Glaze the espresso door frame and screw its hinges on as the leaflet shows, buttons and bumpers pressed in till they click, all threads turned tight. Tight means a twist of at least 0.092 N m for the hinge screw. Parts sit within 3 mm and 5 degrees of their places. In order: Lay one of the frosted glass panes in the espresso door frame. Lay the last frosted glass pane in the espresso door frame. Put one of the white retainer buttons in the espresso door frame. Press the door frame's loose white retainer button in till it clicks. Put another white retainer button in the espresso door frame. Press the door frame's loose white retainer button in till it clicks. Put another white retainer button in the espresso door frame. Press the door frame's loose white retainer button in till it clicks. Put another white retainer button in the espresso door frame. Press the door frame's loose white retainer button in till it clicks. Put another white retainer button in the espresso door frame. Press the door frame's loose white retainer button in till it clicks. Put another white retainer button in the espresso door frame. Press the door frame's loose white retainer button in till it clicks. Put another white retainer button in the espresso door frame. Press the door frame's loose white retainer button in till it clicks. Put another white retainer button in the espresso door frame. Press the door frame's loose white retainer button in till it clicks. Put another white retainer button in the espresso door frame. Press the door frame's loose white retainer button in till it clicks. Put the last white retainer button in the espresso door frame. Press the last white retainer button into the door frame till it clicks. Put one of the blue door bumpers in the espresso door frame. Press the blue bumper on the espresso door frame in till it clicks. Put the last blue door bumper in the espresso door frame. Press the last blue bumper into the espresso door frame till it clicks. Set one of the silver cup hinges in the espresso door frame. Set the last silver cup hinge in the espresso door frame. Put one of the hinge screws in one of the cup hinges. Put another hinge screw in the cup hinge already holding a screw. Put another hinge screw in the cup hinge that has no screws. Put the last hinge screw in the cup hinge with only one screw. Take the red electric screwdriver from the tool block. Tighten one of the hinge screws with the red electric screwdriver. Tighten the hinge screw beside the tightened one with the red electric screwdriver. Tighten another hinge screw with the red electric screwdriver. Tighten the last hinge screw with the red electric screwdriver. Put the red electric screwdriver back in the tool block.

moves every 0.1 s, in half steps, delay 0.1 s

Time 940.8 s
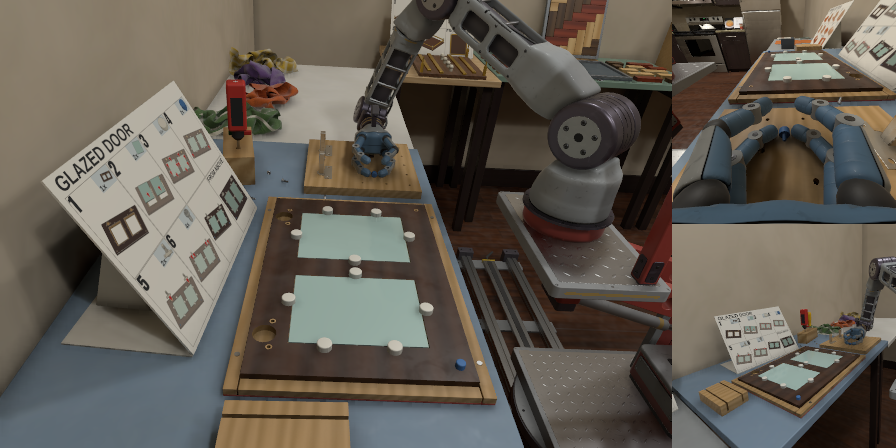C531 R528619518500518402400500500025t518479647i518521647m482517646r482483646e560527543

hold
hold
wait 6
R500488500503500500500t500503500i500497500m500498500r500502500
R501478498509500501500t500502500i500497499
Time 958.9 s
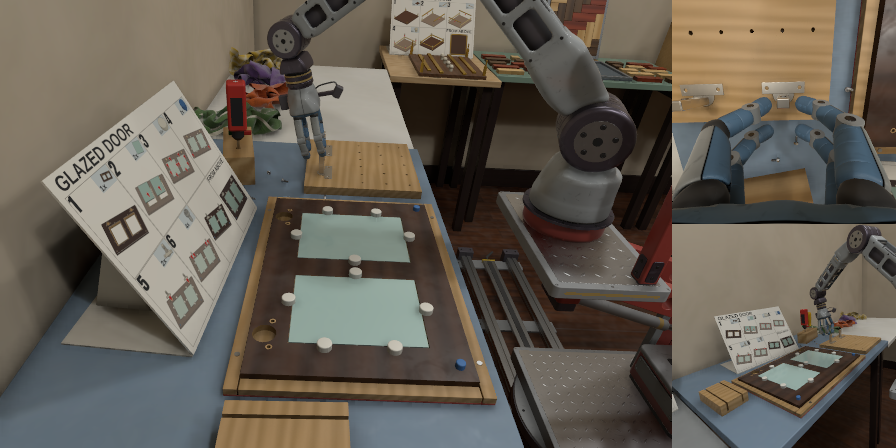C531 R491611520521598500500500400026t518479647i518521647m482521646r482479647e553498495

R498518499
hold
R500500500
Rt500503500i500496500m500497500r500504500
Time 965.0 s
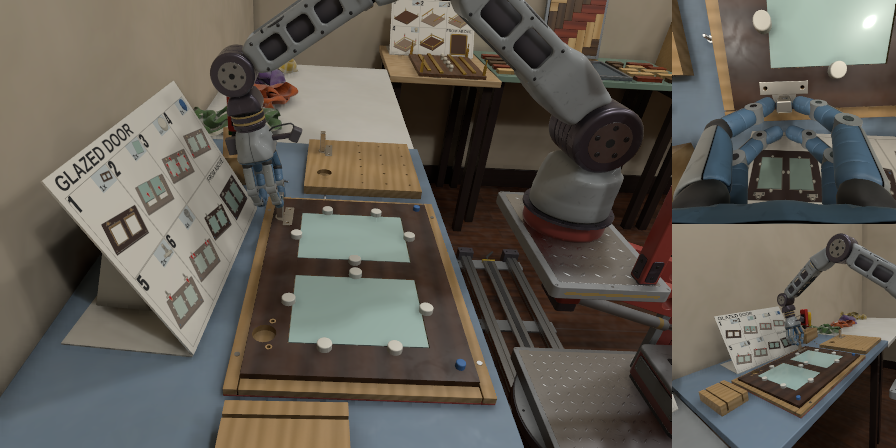C531 R472614466522598499499500400022t518481646i518519646m482511643r482488644e541508469

Rm500508502r500493502
Rm500505502r500495502
Ri500499501
hold
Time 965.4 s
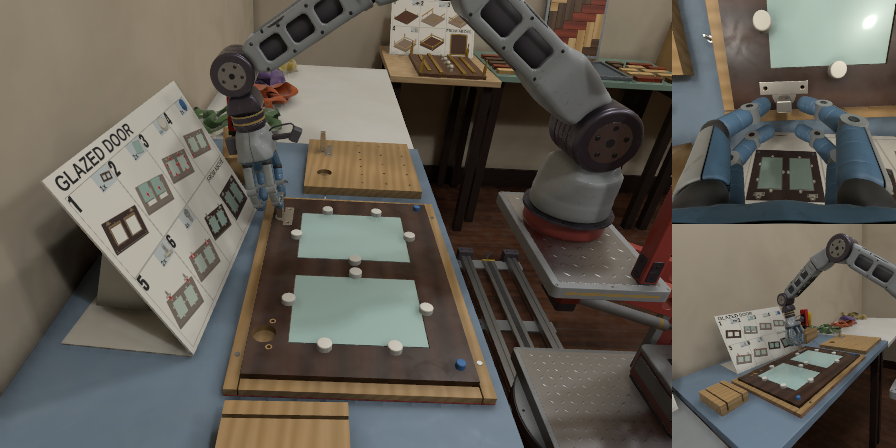C531 R472614466522598499499500400029t518478647i518523646m482521646r482479647e541508469

Rr500499500
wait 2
R500482500t500501500i500499500m500499500r500501500
R500462503
R504446515
R508450537
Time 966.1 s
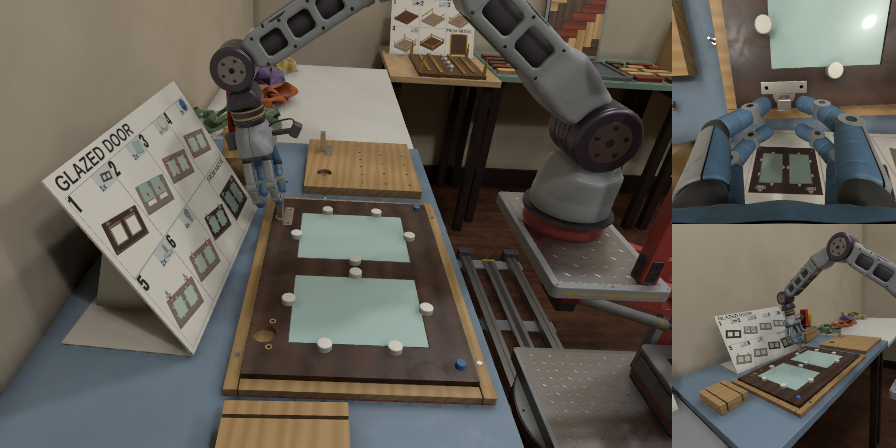C531 R472611466522598499499500400027t518479647i518521647m482521647r482479647e542506469

R516464570500500503500
R521482598
R526490612499500504500
R525494613499500504500
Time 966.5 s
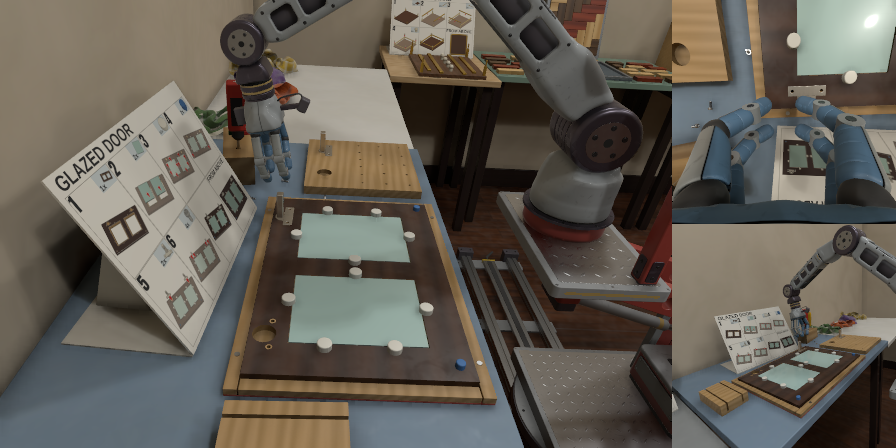C531 R475603479520598500499500400026t518479647i518521647m482521647r482479647e547501475

R525494613501500506500
R525496613502500504500
R527496613501500506500
R526498612
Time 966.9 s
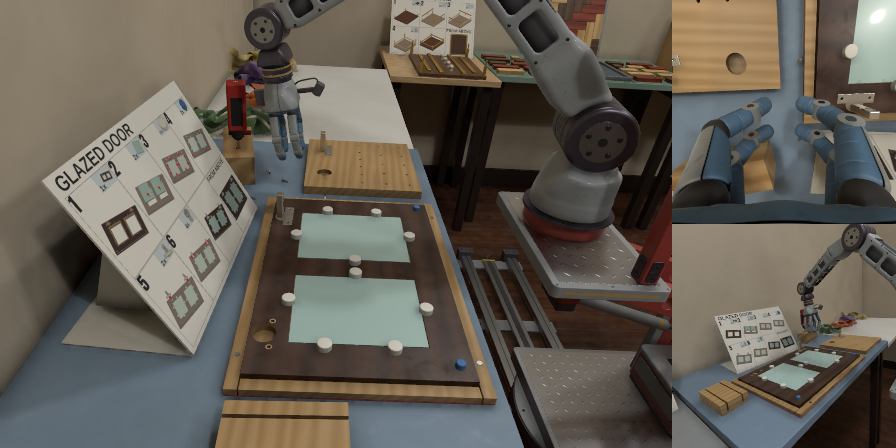C531 R480602503517599499499500400026t518479647i518521647m482521647r482479647e552497486

R525498613501500506500
R525500613
R526500615501498506500
R525504613
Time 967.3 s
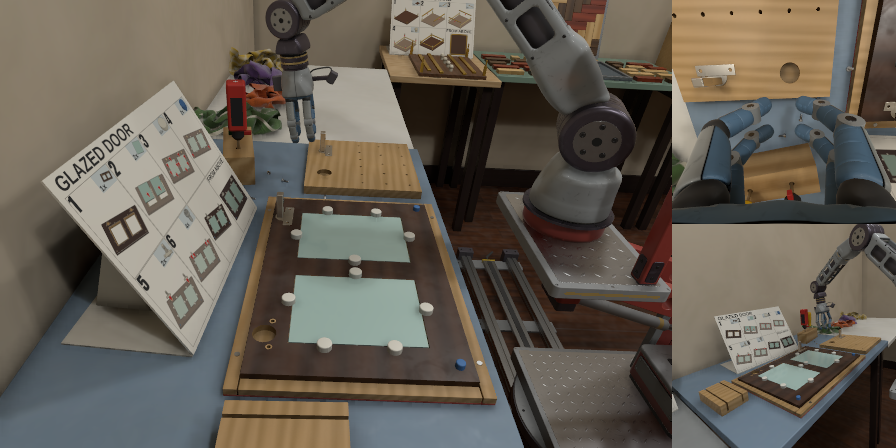C531 R486602526513599499499500400026t518479647i518521647m482521647r482479647e556496497

R524506608501500506500
R520512596
R515518565500500503500
R508522533
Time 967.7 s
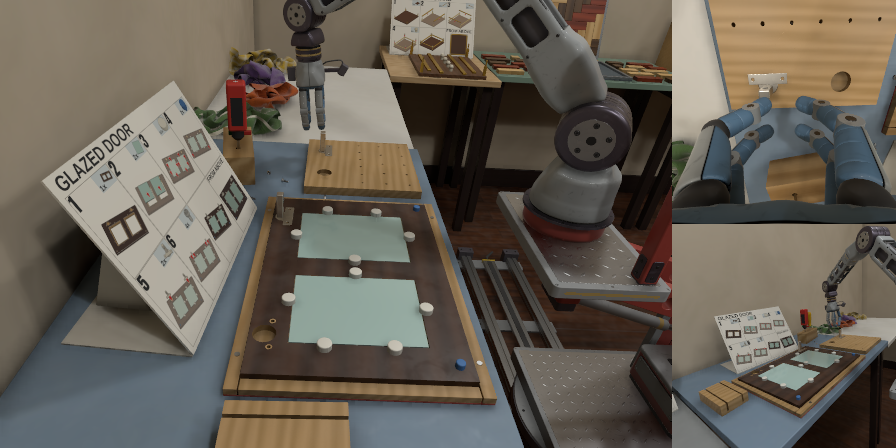C531 R491603548510599499499499400026t518479647i518521647m482521647r482479647e558498508

R503514510
R500508503
hold
hold
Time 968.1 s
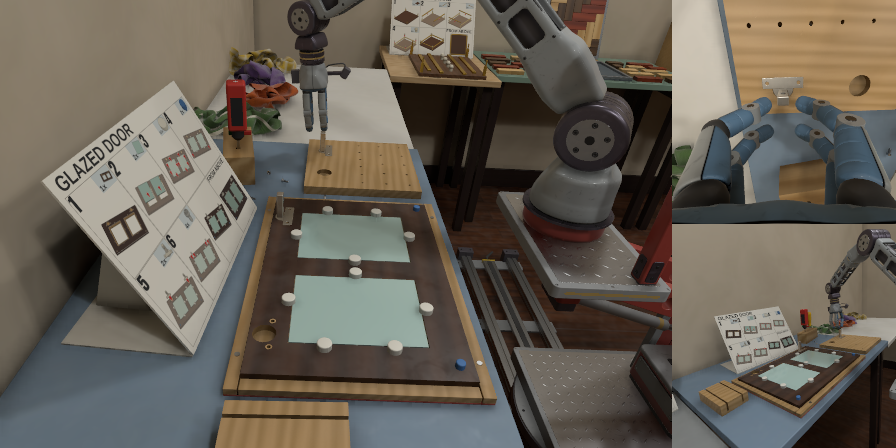C531 R492606552510600499499500400026t518479647i518521647m482521647r482479647e558500510

R500508500502500501500
R497518500
R497530500
R497534500500498500500
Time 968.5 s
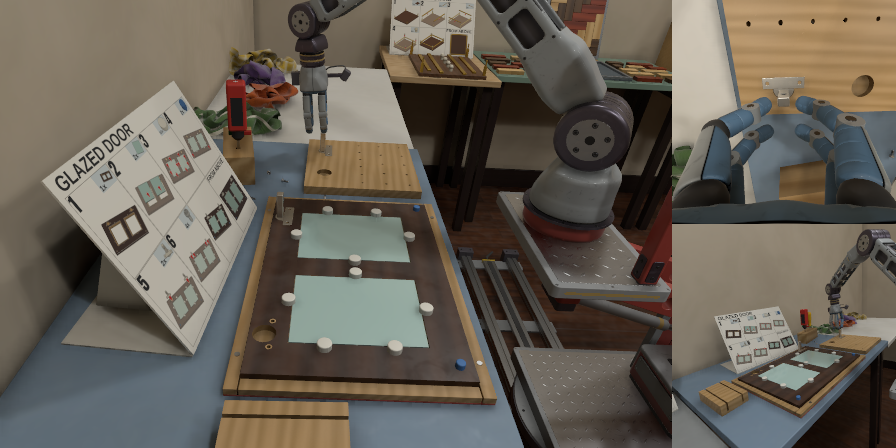C531 R492608552509600500499500400026t518479647i518521647m482521647r482479647e557501510

R500530500
R501520498
R500510500
hold
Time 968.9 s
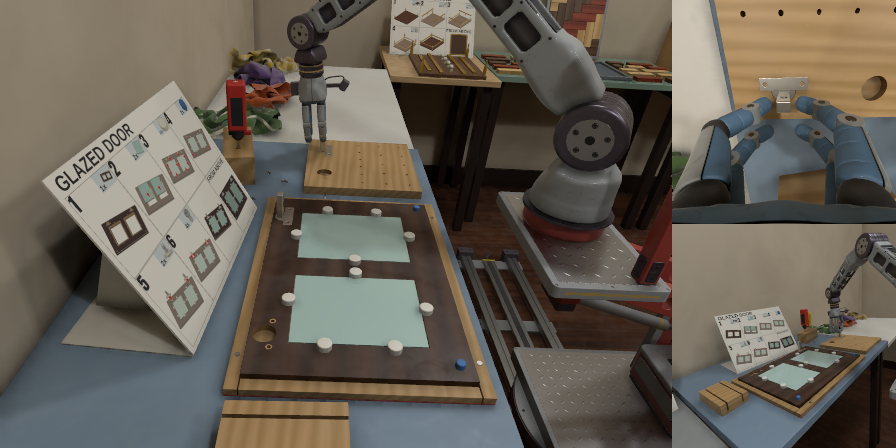C531 R491614552509600500500500400026t518479647i518521647m482521647r482479647e555503511

hold
Rt500502500i500498500m500498500r500502500
Rt500505500i500494500m500495500r500505500
Rt500506500m500495500r500509500
Rt500505500i500494500m500495500r500505500
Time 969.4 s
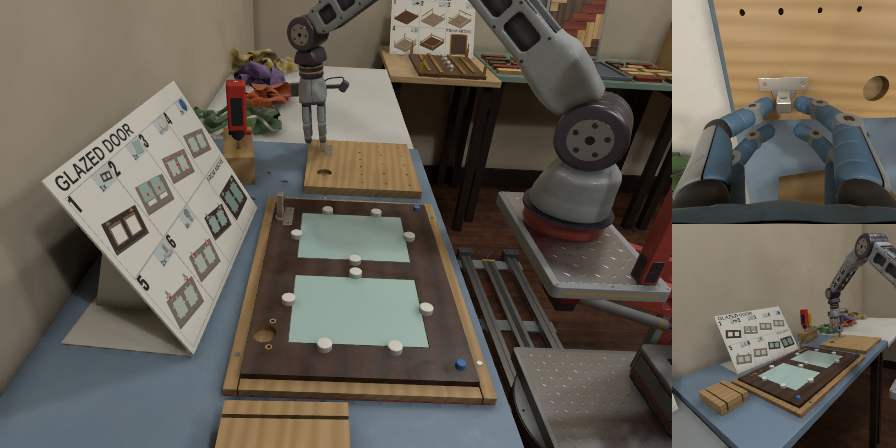C531 R491614553509600500500500400020t518482647i518518647m482518647r482482647e555503512

Rt500505500i500494500m500495500r500505500
Rt500505500m500495500r500504500
Rt500505498i500492497m500493497r500508497
Rt500514493i500479489m500482491r500519490
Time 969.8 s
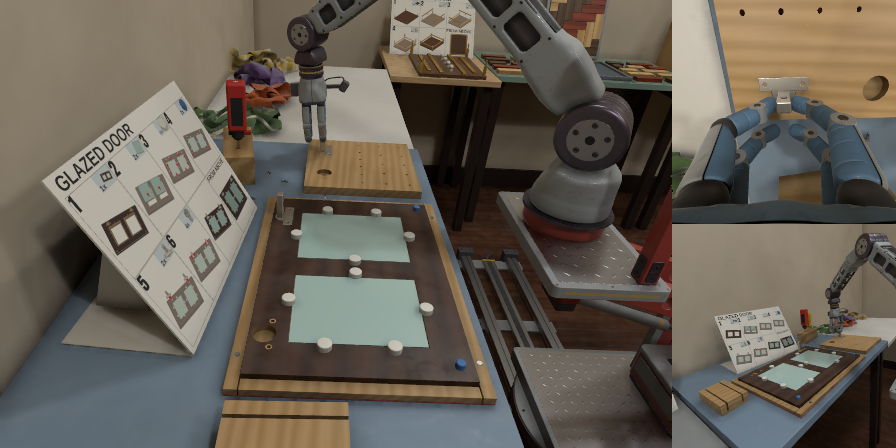C531 R491614553509600500500500400013t518486647i518515648m482513647r482488647e555503511

Rt500520489i500470483m500475485r500526485
Rt500518491i500474486m500482490r500518490
Rt500520491i500472486m500481490r500519490
Rt500521490i500470484m500479489r500521489
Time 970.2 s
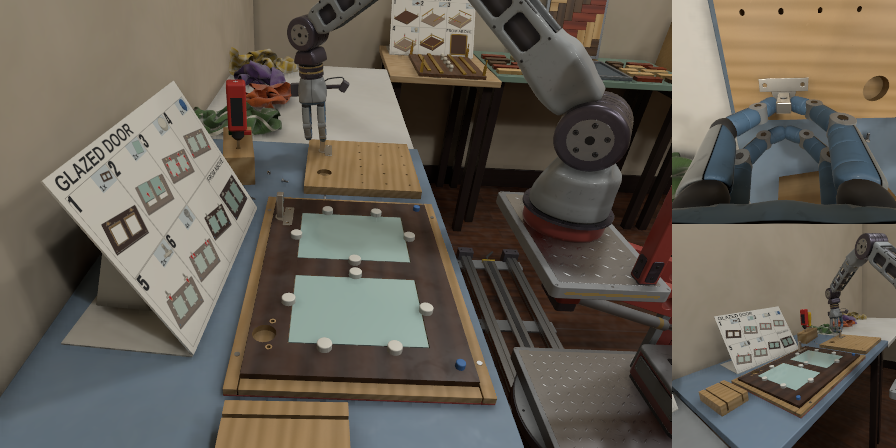C531 R491614553509600500500500400010t518487646i518513646m482506643r482496643e555503512

Rr500521488
R500498500
R500484500t500519490i500472485m500480489r500519489
R500468497t500519491i500473486m500481490r500518490
R498458489
R497460473t500518492i500474487m500482491r500517491
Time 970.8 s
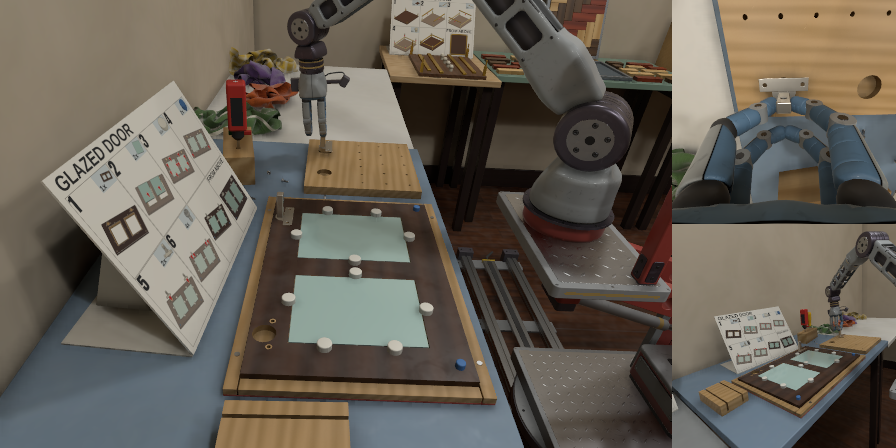C531 R491610552509600500500500400010t518487646i518513646m482506643r482496643e556502511

R494468439m500483491
R490480407501500498500
R487488387t500517491i500475487r500516491
R488492386t500517492i500476488m500484492r500516492
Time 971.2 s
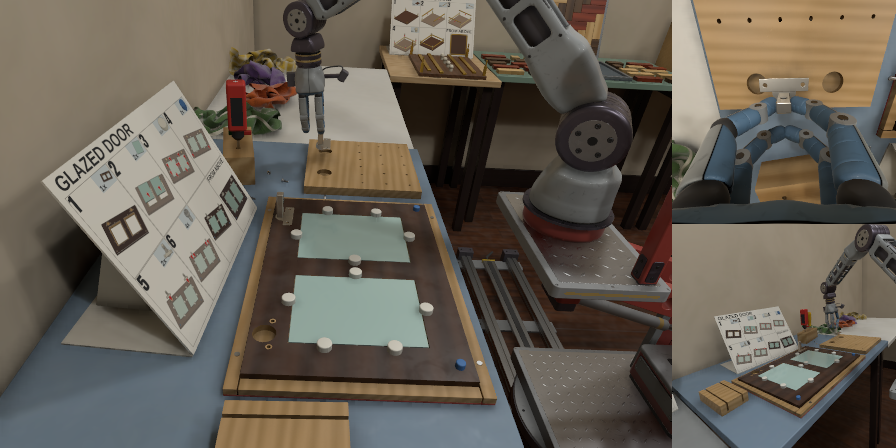C531 R490604538510600501500501400010t518487646i518513646m482506644r482496643e558497504

R489492384
R489492384
R488492386
R488496386
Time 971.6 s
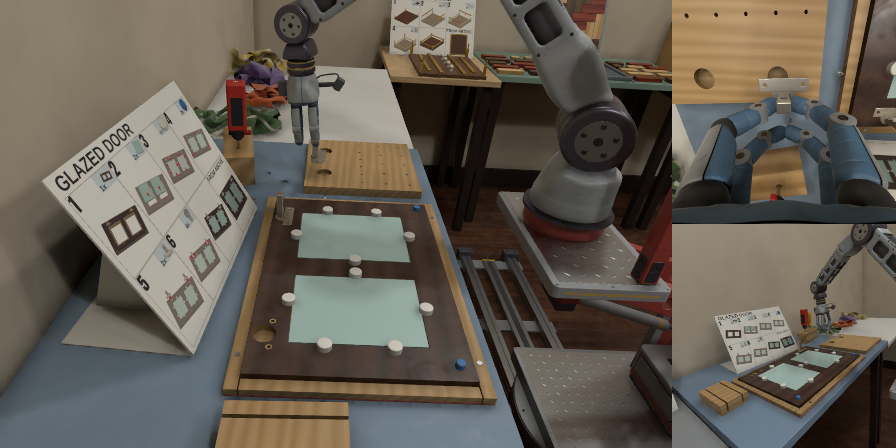C531 R487603514510600501500501400010t518487646i518513646m482506644r482496644e559493492

R488494386t500516493i500476489m500485492r500515492
R489494384
R488494386i500477489
R487496385
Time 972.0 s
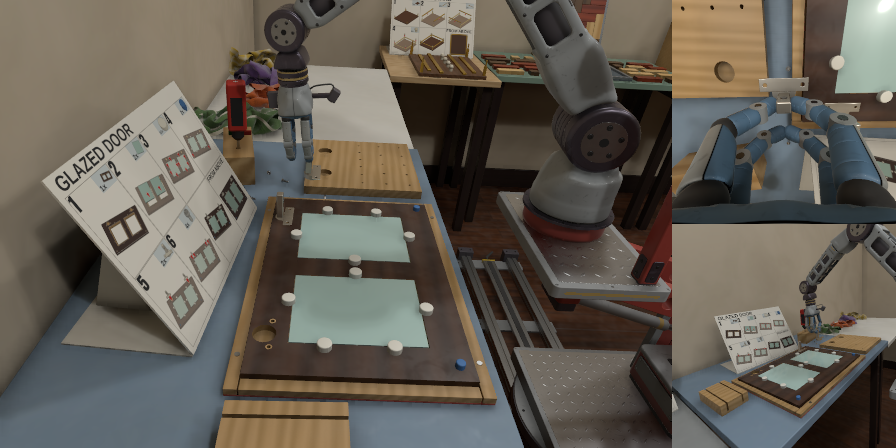C531 R484602490510600501500501400010t518487646i518513647m482506644r482496644e558491481

R487496385498500499500
R489496384t500515493m500486493r500514493
R488498386
R488498386
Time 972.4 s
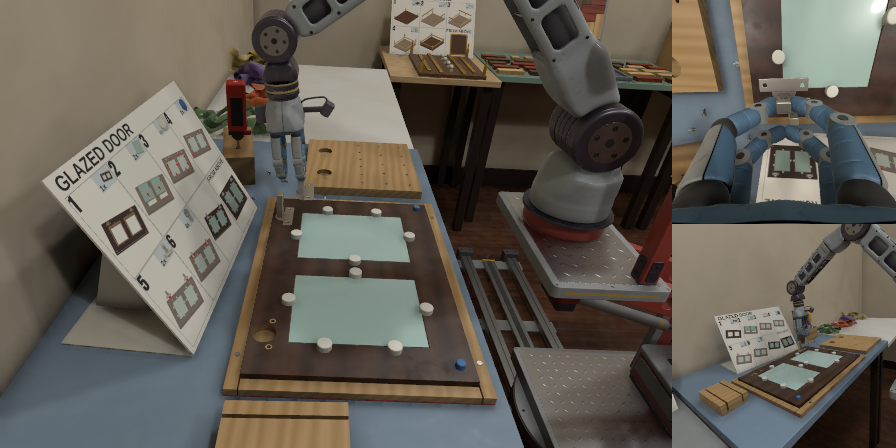C531 R482601466510599501500501400010t518487646i518513647m482506644r482496644e557491470

R487498385
R489496384
R488498386
R488498386
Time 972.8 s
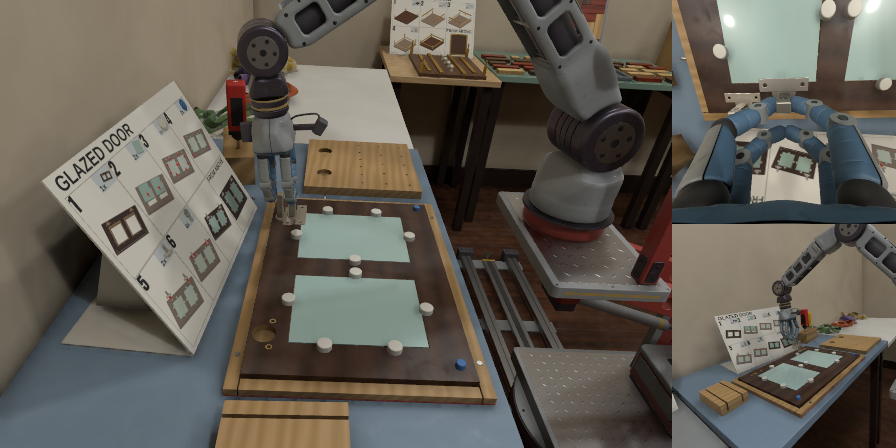C531 R479601443510599500500500400010t518487646i518513647m482506644r482496644e555494460

R487498385
R487500385
R487500385498500499500
R489502384
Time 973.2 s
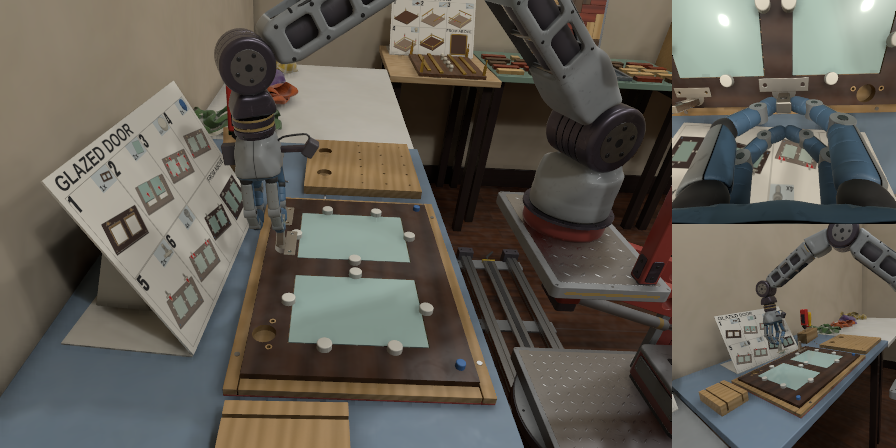C531 R476600419510599500500500400010t518487646i518513647m482506644r482496644e552500448

R489502384
R488504386
R486506392
R489510401
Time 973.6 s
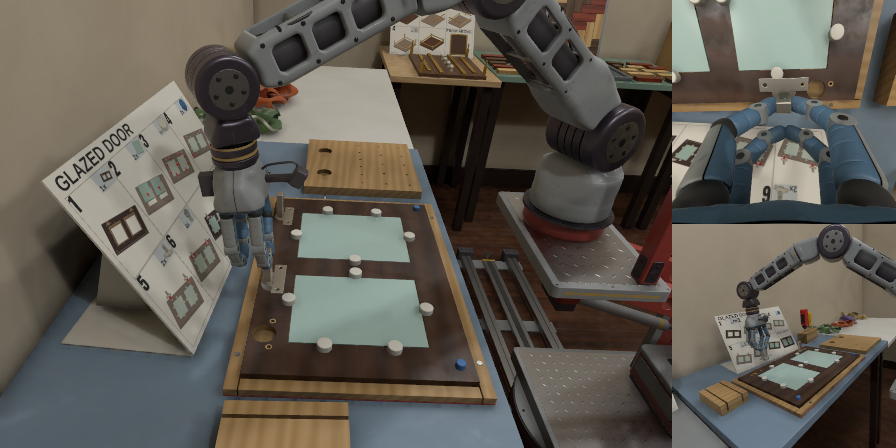C531 R473601395511599500500500400010t518487646i518513647m482506644r482496644e548509436

R493516434
R496520465
R498514489
hold
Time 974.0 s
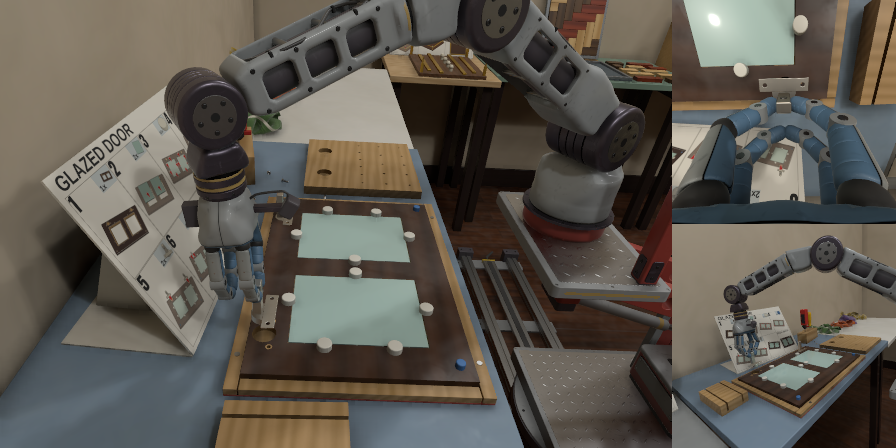C531 R472604383511599500500500400010t518487646i518513647m482506644r482496644e545518428

hold
hold
R500512500500500497500
R500524500501500496500
R499530502
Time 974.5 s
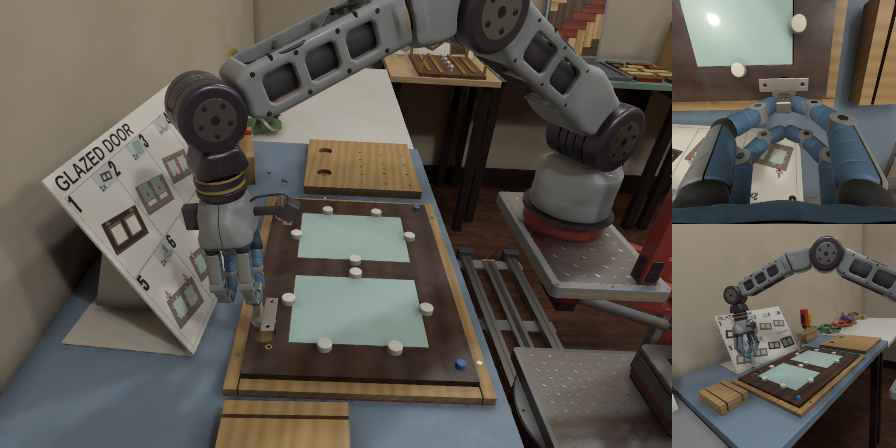C531 R472605383511599499500499400010t518487646i518513647m482506644r482496644e544519427

R502524501
R502518501
R500514500
R500510500
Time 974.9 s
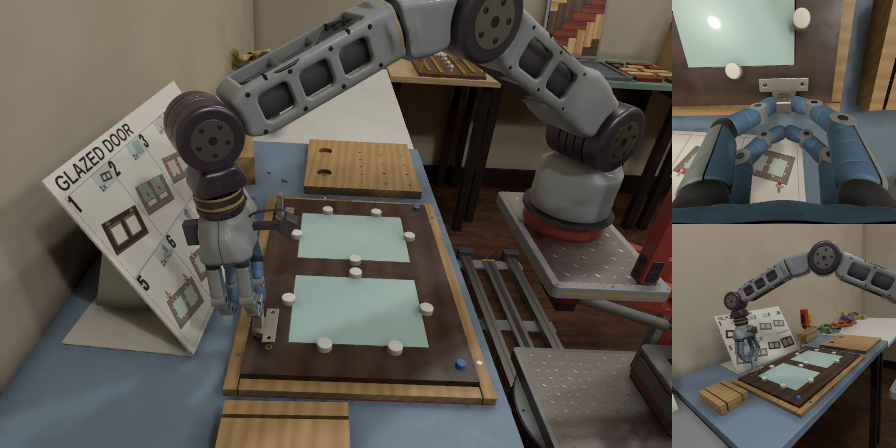C531 R472610383513599500500500400010t518487646i518513647m482506644r482496644e543521427

R500510500
R500512500
R500512500
R500508500
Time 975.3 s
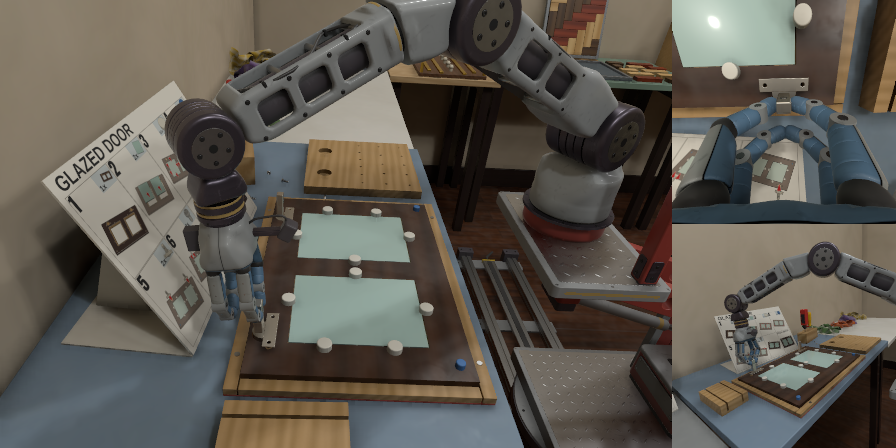C531 R472613383513599500500500400010t518487646i518513647m482506644r482496644e543522427

Ri500478490
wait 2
Rt500508497i500488496m500493497r500507497
Rt500499500i500499500m500499500r500501500
Ri500501500m500501500r500499500
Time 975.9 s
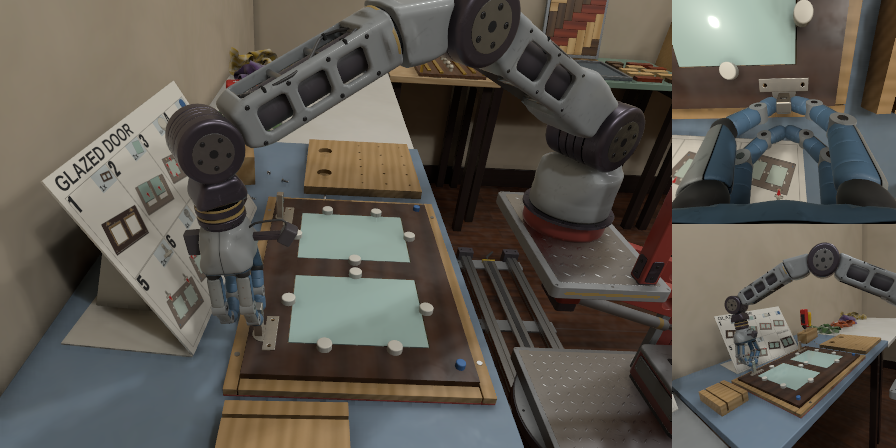C531 R472614383513599500500500400011t518487647i518514647m482507644r482495644e542522427

hold
Rt500500499i500501499m500501499r500499499
Rt500499500
Rt500495499i500504499m500505500r500495500
Rt500492500i500507500m500510502r500488502
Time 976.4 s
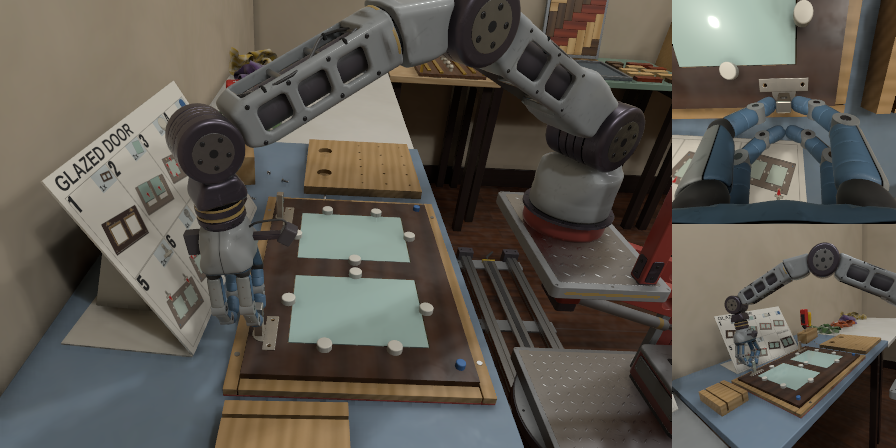C531 R472614383513599500500500400016t518484647i518516647m482509644r482493644e542522427

Rt500494500m500511502r500487502
Ri500504500m500509502r500489502
Ri500501500
Rm500503501
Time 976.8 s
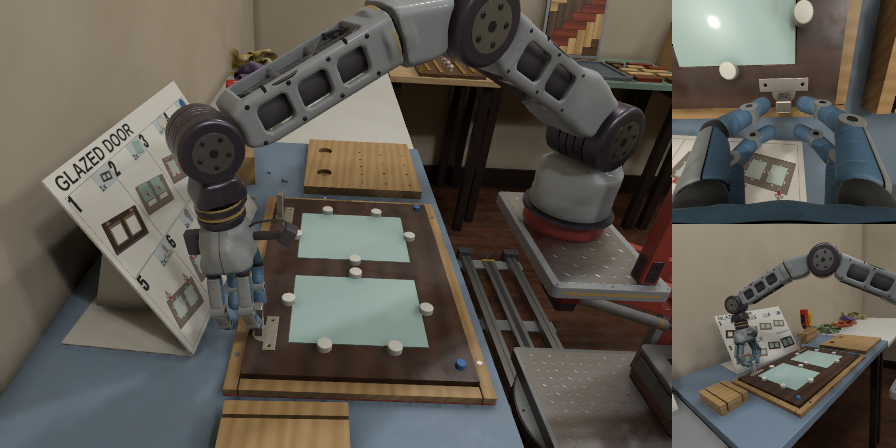C531 R472614383513599500500500400028t518478646i518522646m482520646r482480646e542522427

hold
hold
R500492500
R500482500
R500478500
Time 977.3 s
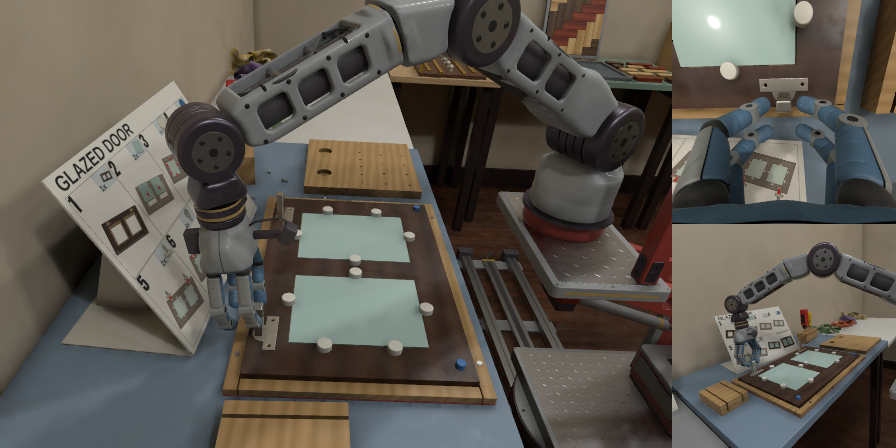C531 R472613383513599500500500400029t518478647i518522646m482521647r482479646e543522427

R500484500
R500492500
hold
hold
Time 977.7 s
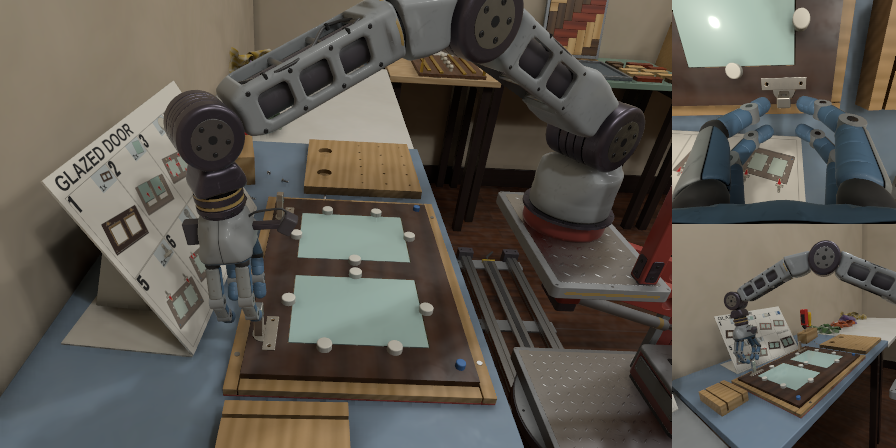C531 R472610383513599500500500400029t518478647i518522646m482521647r482479646e543521427

R500500500
Rm500501500r500499500
Rt500493502i500507502m500508502r500492502
Rt500480505i500524505m500525505r500475505
Rt500458503i500539503m500541503r500459503
Rt500459499i500542499m500544498r500459499
Rt500469495i500531495m500531495r500469495
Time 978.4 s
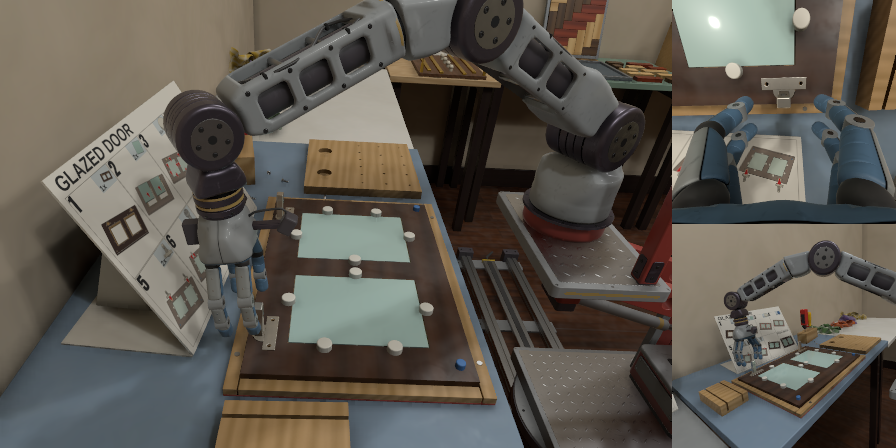C531 R472610383513599500500500400086t518448652i518550652m482551652r482449651e543521427

hold
Rt500494498
Ri500503499
Rr500499500
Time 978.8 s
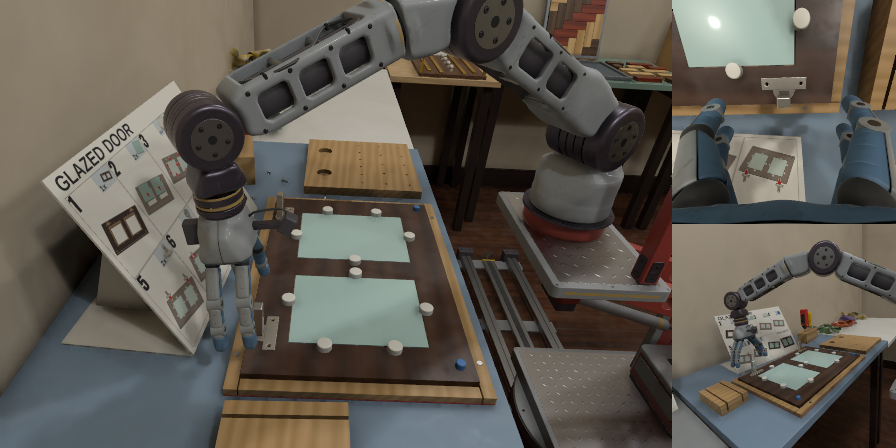C531 R472610383513599500500500400126t518426647i518573647m482574647r482427647e543521427

R500496500t500506500i500498500m500499500r500502500
R500478500499502502500t500510500i500494500m500495500r500506500
R500454503498506506500t500512500i500491500m500492500r500509500
R500424510497510510500t500510500i500490500m500490500r500510500
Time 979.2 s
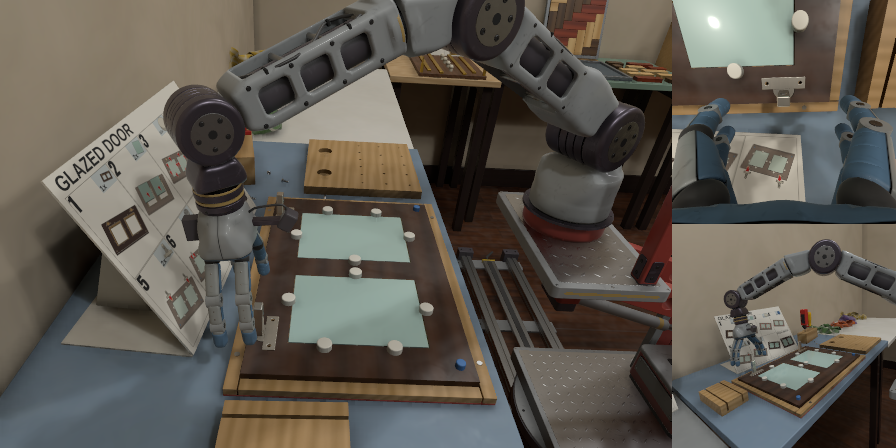C531 R472607383512599499499499400120t518433647i518569647m482570647r482431647e544520427

R499402519495514514500t500507500i500490500m500489500r500511500
R497394532494518515500t500505500i500489500m500489500r500511500
R495396545496522517500t500504500i500489500m500490500r500511500
R493404559497524515500t500504500i500489500m500490500r500511500
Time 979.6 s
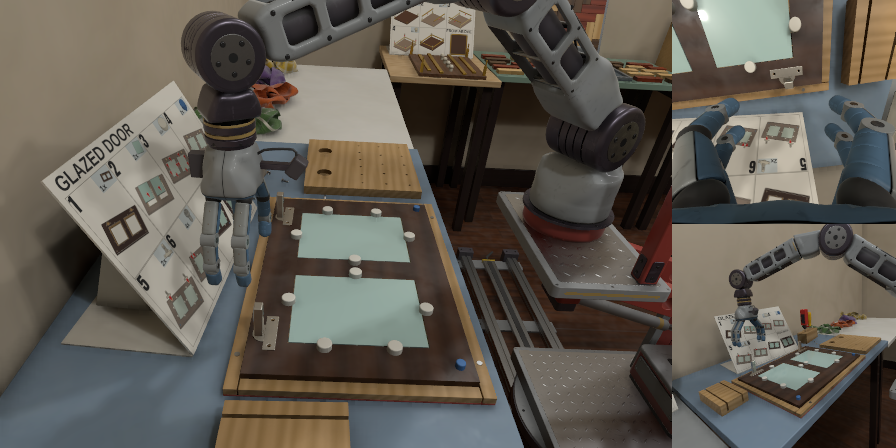C531 R471588388502600495489495401098t518443647i518557647m482557647r482444647e551507433

R490410572495528514500t500505500i500489500m500489500r500512499
R491422582496530512500t500507500i500489495m500489498r500512494
R489430591496532512500t500508499i500488490m500489493r500512489
R487442597497532510500t500508499i500489487m500490489r500511487
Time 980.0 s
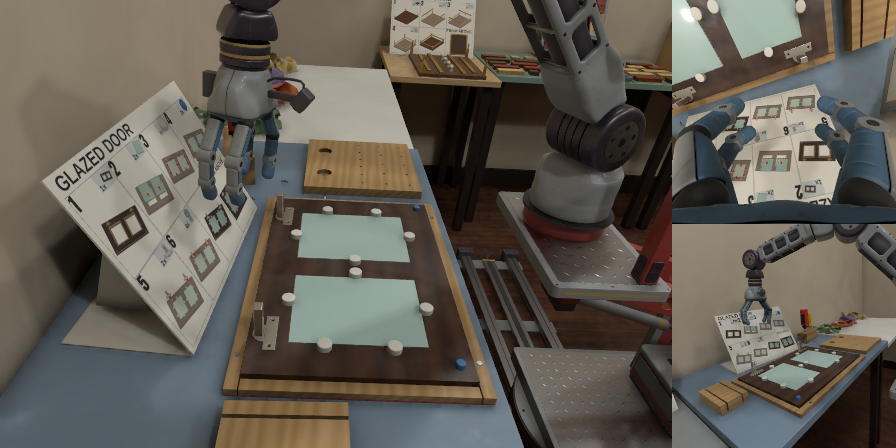C531 R469570403491599493470491405077t518450647i518542645m482544646r482459644e560494443

R487452604497534510500t500508495i500490488m500490486r500510489
R486464606499536509500t500509492i500490493m500490490r500510494
R488472610497538508500t500509489i500490496m500490494r500510497
R485482610498538506500t500509488i500490499m500490498r500506499
